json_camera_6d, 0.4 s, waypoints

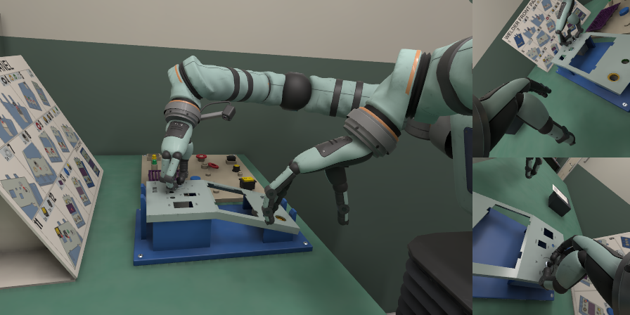R -104 52 607, -7 96 28, -21 27 -94, 9, tips 14 24 91, 15 55 91, 6 37 62. L 91 75 449, -10 95 29, 99 8 9, 81, tips 13 10 103, 17 -88 105, 3 -88 105. Base. Camera 294, 7 -95 -29
{"right": {"position": [-0.104, 0.052, 0.607], "rotation": [0.975, 0.122, -0.185, -0.212, 0.265, -0.941], "gripper": 0.009, "thumb": [0.014, 0.024, 0.091], "index": [0.015, 0.055, 0.091], "middle": [0.006, 0.037, 0.062]}, "left": {"position": [0.091, 0.075, 0.449], "rotation": [-0.059, -0.296, 0.953, 0.993, 0.083, 0.087], "gripper": 0.081, "thumb": [0.013, 0.010, 0.103], "index": [0.017, -0.088, 0.105], "middle": [0.003, -0.088, 0.105]}, "base": [0.000, 0.000, 0.000]}

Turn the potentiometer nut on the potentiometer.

{"right": {"position": [-0.104, 0.053, 0.607], "rotation": [0.975, 0.123, -0.186, -0.213, 0.266, -0.940], "gripper": 0.005, "thumb": [0.014, 0.025, 0.090], "index": [0.015, 0.048, 0.091], "middle": [0.006, 0.037, 0.061]}, "left": {"position": [0.090, 0.075, 0.449], "rotation": [-0.059, -0.296, 0.953, 0.993, 0.082, 0.087], "gripper": 0.081, "thumb": [0.013, 0.010, 0.103], "index": [0.017, -0.088, 0.105], "middle": [0.003, -0.088, 0.105]}, "base": [0.000, 0.000, 0.000]}
